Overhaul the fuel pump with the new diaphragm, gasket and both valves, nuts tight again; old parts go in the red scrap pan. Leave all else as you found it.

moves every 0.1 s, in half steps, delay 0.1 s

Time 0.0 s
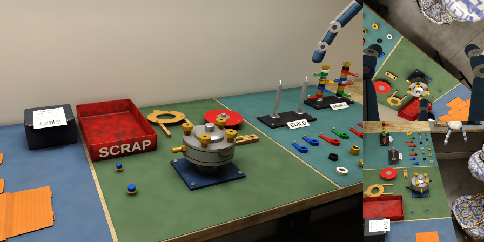C525 R576531376500600500417500445142t500418647i571541647m429541647e621458308

hold
B502502500
B508506500
B517512500
B525518500
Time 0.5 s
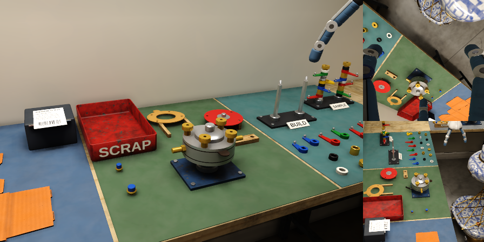C525 R573531378500600501417500445142t500418647i571541647m429541647e617458310

B532524500
B538528500
B541530500
B544532499
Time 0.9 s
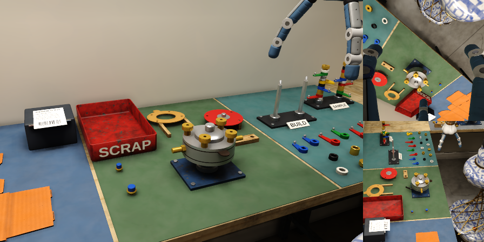C525 R557531383500600501417500445142t500418647i571541647m429541647e604458314

B544532499
B544532500
B540529500
B536526500
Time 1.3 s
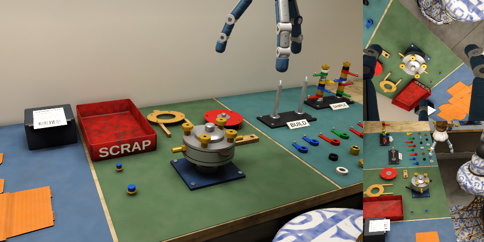C525 R534531392500600500417500445142t500418647i571541647m429541647e582458323

B530522500
B524518500
B516512500
hold
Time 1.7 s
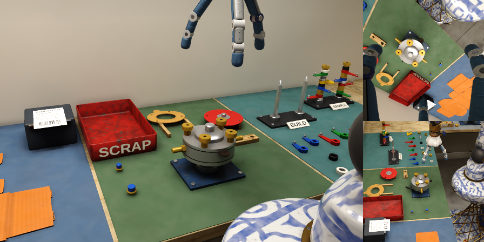C525 R519531397500600500417500445142t500418647i571541647m429541647e564458329

hold
hold
hold
hold
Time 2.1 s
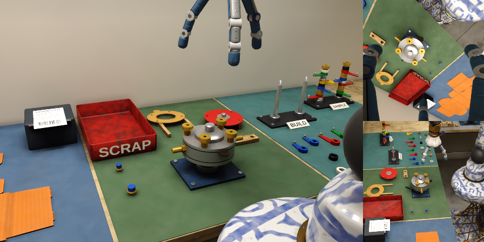C525 R519531397500600500417500445142t500418647i571541647m429541647e564458329

hold
hold
hold
R500502500e498488501
Re497476502
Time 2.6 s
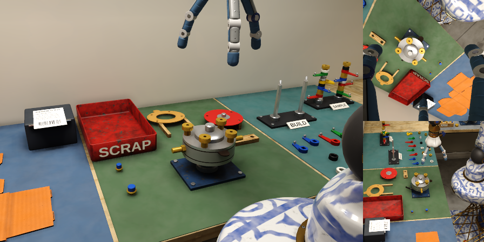C525 R519531397500600501417500445142t500418647i571541647m429541647e564457329

Re496468505
Re496466505
Re494464506
R500500500e493468504
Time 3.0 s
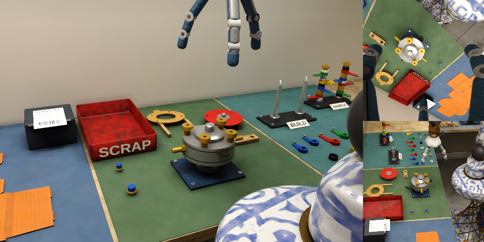C525 R519531397500600500417500445142t500418647i571541647m429541647e563451330

R500498500e495474503
Re498484501
hold
hold
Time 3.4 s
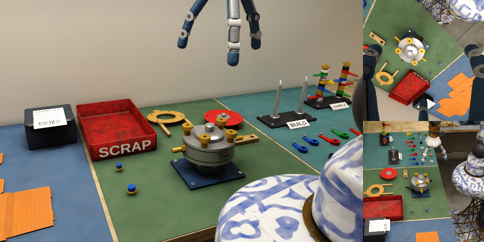C525 R519531397500600500417500445142t500418647i571541647m429541647e562446331

hold
hold
R498498501500516500500t500503500i498499500m502499500
R498498504500534500500t500508500i493496500m507496500
R496502505500552500500t500512500i490494500m510494500
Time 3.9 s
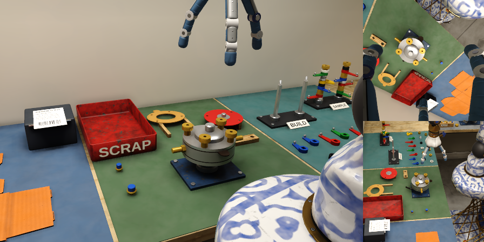C525 R519531397500600501412500452142t500420647i569540647m431540647e562446331

R494506506500566500500t500511500i491495500m509495500
R494508509500580500500t500508500i491495500m509495500
R494512509500588500500t500506500i491495500m509495500
R492514510500590500500t500505500i491495500m509495500
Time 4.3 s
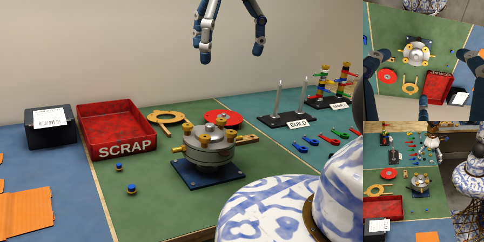C525 R518533399500600500401500512114t500434647i556532647m444532647e559446333

R492516510500592500500t500505500i491495500m509495500
R492520513500592500500t500506500i491495500m509495500
R492522513500592500500t500507500i491494500m509494500
R490524514500592500500t500508500i491494500m510494500
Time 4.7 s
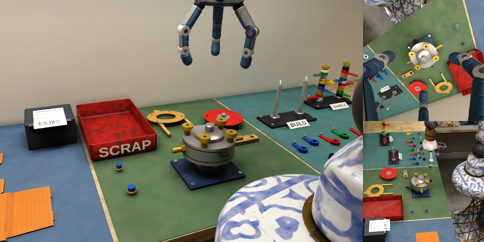C525 R516537402500600500431500573093t500441647i545526647m455526647e556446336

R488526515503592501500t500508500i490494500m510494500
R488528515502592499500t500508500i490494500m510494500
R488530515500592500500t500508500i489494500m511494500
R488530515501592502500t500510500i489494500m511494500
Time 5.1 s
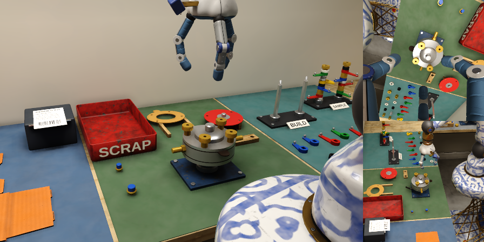C525 R513543405501600500494500600069t500451647i534519647m466519647e551447341

R488528515501592502500t500512499i489494499m511494499
R490528514500592500500t500512499i495497499m505497499
R488530515500592500500t500513500i495497500m505497500
R490530514502592499500t500512500i496498500
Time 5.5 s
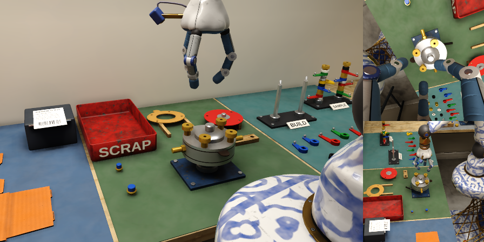C525 R511549408501600500552500586047t500464646i525514646m475514646e548448344

R490530514502592499500t500501500i498499500m502499500
R490532514500592500500t500505498i490494496m510494496
R490530514501592502500t500504500i499499500m501499500e465510513
R492528513502592499500t500507499i494496498m507496498e466510510
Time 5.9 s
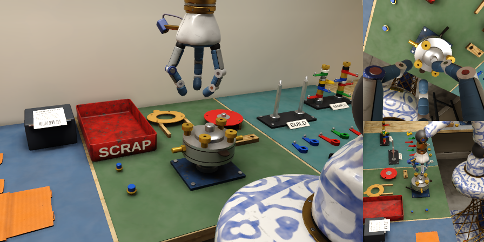C525 R509557411500600499597500524030t500473646i518510645m482510645e540451350

R490526511502592499500t500511497i489494495m511494495e469512511
R492524510502592499500t500499501i502501501m498501501
R494522509502592499500t500497502i506504503m494504503
R494520506500592500500t500495502i509505504m491505504
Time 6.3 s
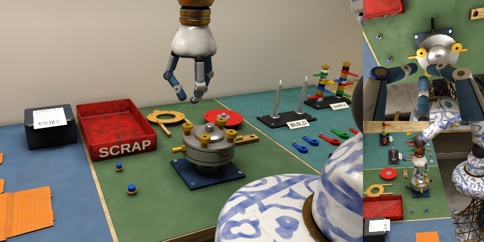C525 R507562414501600500590499456026t500476646i517510645m483510645e533454352

R494518506500590500500
R496514505502584499500m498501500
R498512504502574499500e471510495
R498512501500558500500e461514487
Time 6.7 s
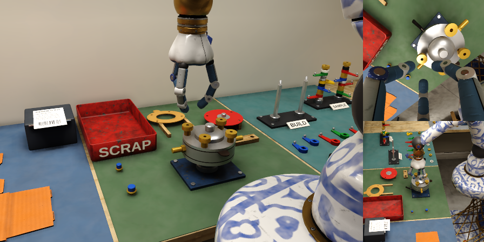C525 R506565415501600500553499415033t500475646i521512647m479512647e529455352

R498508501500542500500e452518481
R500504500500522500500e466514484
hold
hold
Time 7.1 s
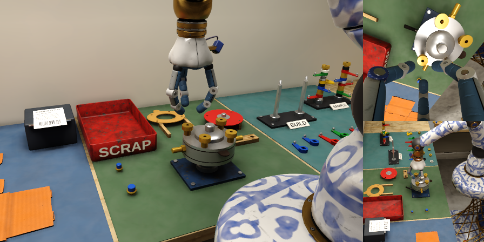C525 R506567415501600500529500404034t500475646i521512647m478512647e520459349

hold
R498522501502500499500i499500500m501500500e482510502
R498542501e464522504
R497550499e458528506
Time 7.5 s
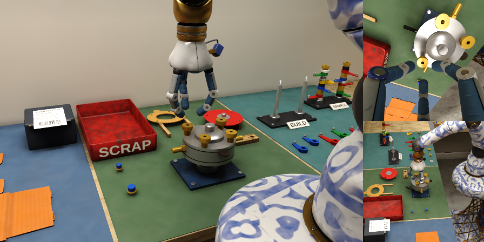C525 R506571415501600500529500404033t500475646i521512647m479512647e517461349

R498544501e464526507
R500526500e479516504
Ri501500500e494504499
R502500499
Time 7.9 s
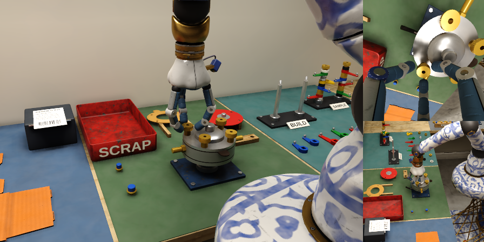C525 R505578415501600500529500404033t500475646i521512647m479512647e512465351

hold
Rt500502500i497498500m502498500
R500502500501496502500t500505500i496498500m504497500
R500502500501492502500i495498500
R500502500500490500500t500505500i495497500m504498500
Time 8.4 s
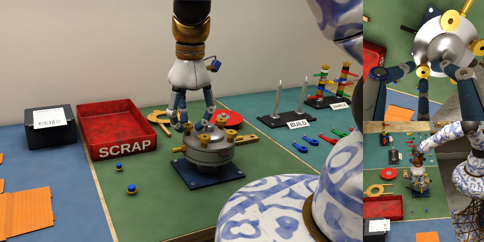C525 R506578415500600501531501405027t500478646i518511647m481511647e512464351

R500500500500488500500t500505500m504498500
R500500500500484500500t500502499i497498498m503498498
R500500500500474500500t500507496i490494494m510494494
R500500500500440500500t500513493i483490490m516491490
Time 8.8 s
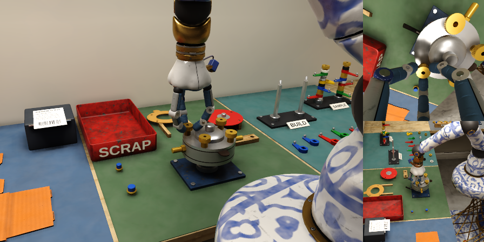C525 R506578415501600501541500409022t500480647i516510647m484509646e513464351

R500500500500404500500t500510496i488491493m512494494
R500498500500384500500t500509496i488490493m513495494
R500498500500382500500t500511495i487489492m515494493
R500498500500382500500t500512494i485487490m516493491
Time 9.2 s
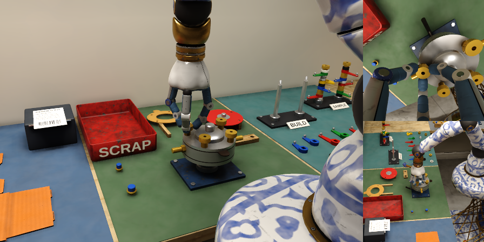C525 R506578415501600501586500448019t500482646i514510646m485508645e518462354

R500498500498382501500t500513494m517492491
R499498498498382501500
R499498498500380500500i485486490
R499498498500382500500
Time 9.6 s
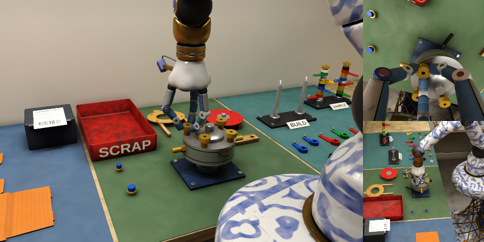C525 R506578415500600501590499544019t500482646i514510646m486508645e526459359

R499498498500382500500
R499500498497382499500
R499500498497380499500
R499500498498382501500
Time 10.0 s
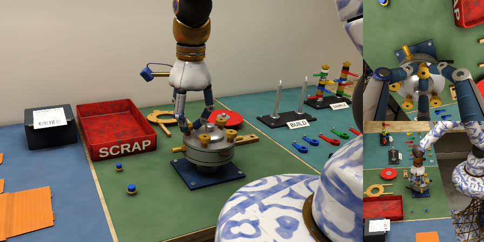C525 R506578415501600501532499595019t500482646i515510646m485509646e530458361

R501500497500382500500
R501500497500382500500
R501500497499382498500
R501500497499382498500
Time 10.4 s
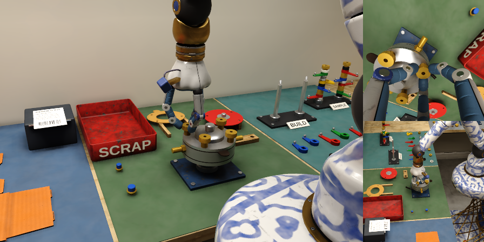C525 R505578415500600501438499578019t500482646i515510646m485508646e536458365

R501500497497382499500
R501500497497380499500
R502500499498380501500
R502500499500382500500
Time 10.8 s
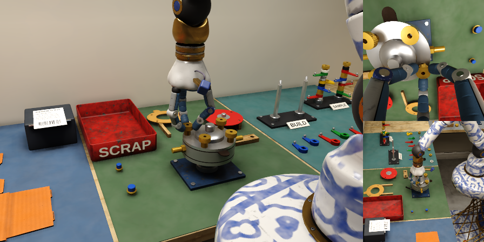C525 R505578415500600501400500500019t500482646i514509646m485508646e542458369

R502500499500382500500i485486490m517493491
R502500499499382498500
R502500499499382498500
R502500499500382500500
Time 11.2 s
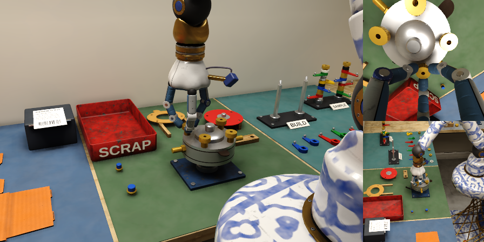C525 R505578415500600500436501423019t500482646i515509646m485508646e547459372

R502500499498382501500
R502500499498382501500
R500500500500382500500
R500500500500382500500
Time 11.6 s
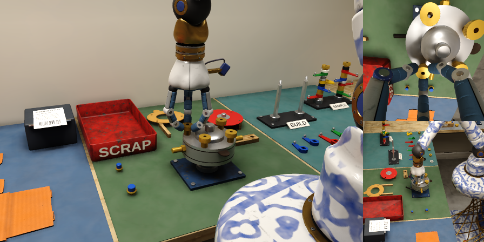C525 R505578415500600500509500400019t500482646i515509646m485508646e551460375

R500500500500390500500e537516528
R501500502500430500500
R500500500500476500500
hold
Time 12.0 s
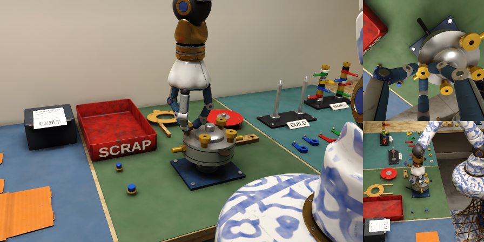C525 R505578415500600501575500434019t500482646i515508646m486508646e558463380

Rt500511494i487488491m513494493
Rt500507497i492492495m508497496
R500500500498506501500t500502499i497497499m503499499e508504505
R500498500498514501500t500499500i500501500m499500500e510504505
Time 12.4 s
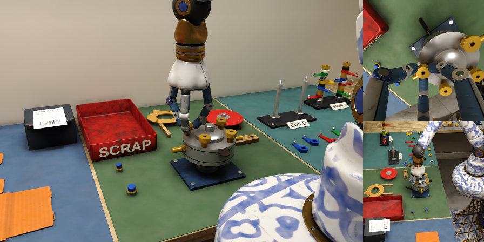C525 R505578415500600500574500432020t500481646i516509646m485509646e558463380

R500498500500528500500t500499500i501501500m499500500e507502503
R500500500500544500500t500499500m499501500
R500498500500574500500t500498500i502501500m498501500
R500496500500602500500
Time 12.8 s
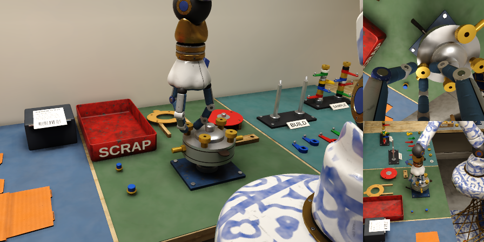C525 R505578415500600500545500411024t500479646i517510646m483510646e557463379

R500496500500614500500t500499500i502501500
R500498500500616500500i502501500m498501500
R500500500502618499500t500499500m498501500
R500500500502616499500i501501500
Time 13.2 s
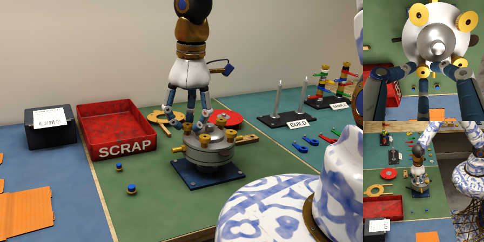C525 R505577415500600500471500404028t500478646i519511647m482511646e553460376

R500498500500616500500
R500500500500618500500m499501500
R500500500500618500500
R500498500500618500500
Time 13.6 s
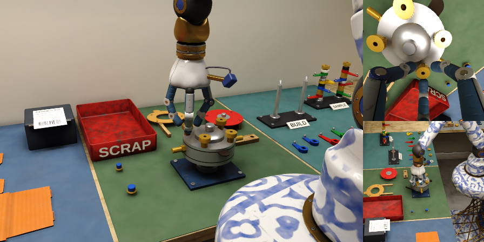C525 R505578415500600500404500472030t500477646i520512647m480512646e546458371

R500500500500616500500
R500500500500616500500
R500500500500616500500
R500498500500616500500
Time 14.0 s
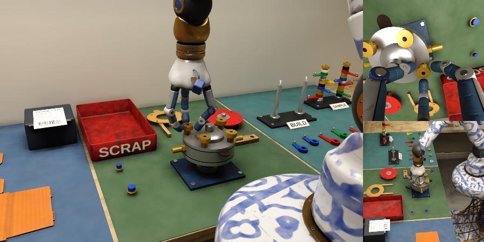C525 R505578415500600500417500556030t500477646i520512647m480512646e541458367

R500498500500616500500
R500500500500616500500
R500500500500616500500
R500500500500618500500
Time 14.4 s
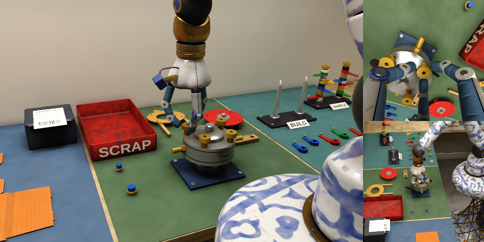C525 R505577415500600500490500599030t500477646i520512647m480512646e536458364

R500500500500618500500
R500500500500618500500
R502500499500616500500
R502500499500616500500
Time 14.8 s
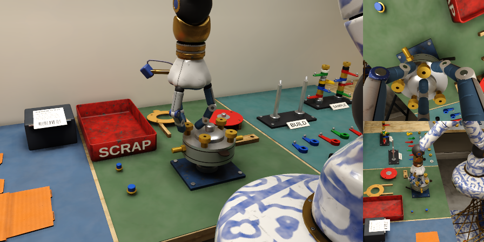C525 R506577415500600500570500571030t500477646i520512647m480512646e531458361

R500500500500618500500
R500500500500618500500
R500500500500616500500
R500498500500618500500
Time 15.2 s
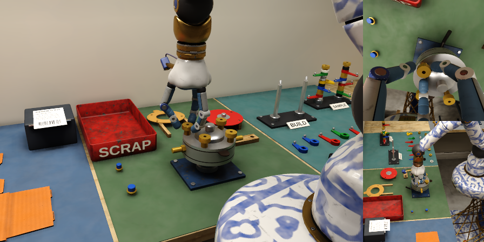C525 R506577415500600500600500502030t500477646i520512647m480512646e527459359

R500498500499618498500
R500500500499616498500
R500502500502616499500
R500502500502610499500e451522472
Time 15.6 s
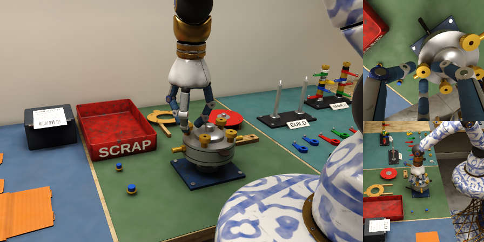C525 R506577415500600501556501417030t500477646i520512647m480512646e519461354

R500502500500568500500
R499500498500522500500
R503500501
hold
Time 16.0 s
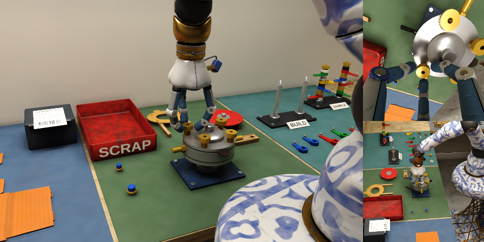C525 R506577415500600501529501404030t500477646i520511646m480512646e515463352

Rt500502500i498499500m501499500
R500500500500496500500t500504500i496498500m503498500
R500502500500492500500
R500502500500488500500t500504500i496498500m503498500
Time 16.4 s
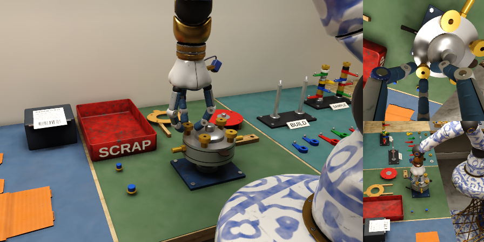C525 R506578415500600501532501405025t500480646i517510646m482511646e515463352

R500500500500486500500t500499500i497498500m503498500
R500500500500484500500i501500500m503498500
R499500498500476500500t500504498i495496497m504498498
R500500500500440500500t500510497i489493494m510494495
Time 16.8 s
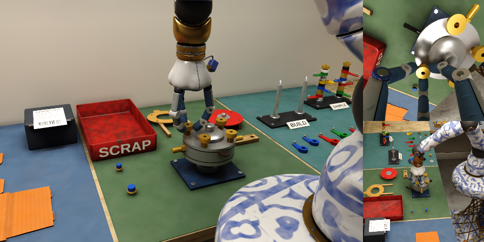C525 R506578415500600501541501409023t500479646i516510647m484509646e515463352

R500500500500402500500t500509497m509495495
R500498500500386500500t500509496i488492494m510495495
R500498500500382500500t500510496i487491493m512494494
R500500500500382500500t500512494i485490491m514493492
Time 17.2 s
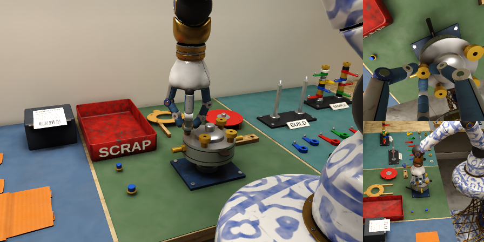C525 R506578415500600501595500469019t500482646i515510646m485508645e522460356

R500498500500382500500t500513494i484488490m515492491
R499498498498382501500i483488489m517492490
R499498498498380501500
R500498500500382500500m516491491
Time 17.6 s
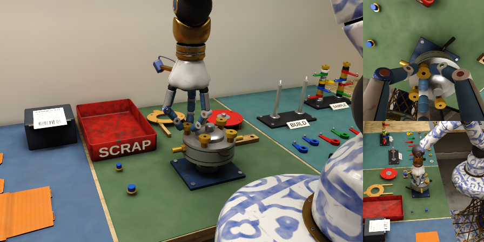C525 R506578415500600500584500554019t500483646i514510646m486509645e528459360

R499498498500382500500
R499498498500382500500
R499498498500380500500
R501498497498380501500
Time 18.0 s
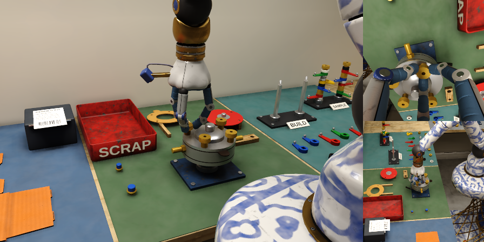C525 R506578415500600501522499598019t500483646i514510646m485508645e532458362

R501498497498382501500
R499498498500382500500i484486490m517492490
R499498498500382500500
R501500497500382500500
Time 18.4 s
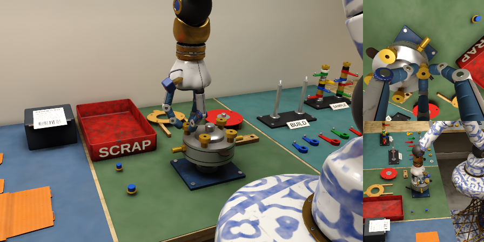C525 R505578415500600501429499571018t500483646i514510646m485508646e538458366

R502500499500382500500
R501498497499380498500
R501498497499382498500
R502500499500382500500
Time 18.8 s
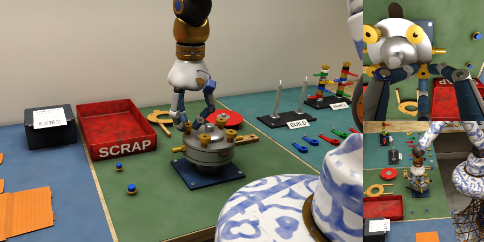C525 R505578415500600501401500489018t500482646i514509646m485508645e543458369

R502500499500382500500
R502498499500380500500
R502500499500380500500i484488490m518493491
R502500499500382500500
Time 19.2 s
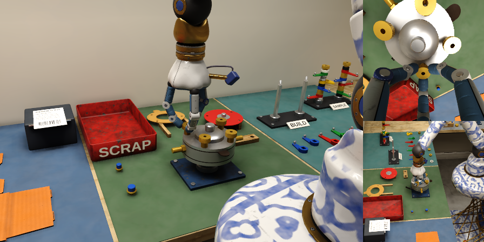C525 R505578415500600501437500422018t500482646i514509646m485508645e547459372

R500498500499382498500
R500500500499382498500
R502500499498382501500
R502498499498384501500
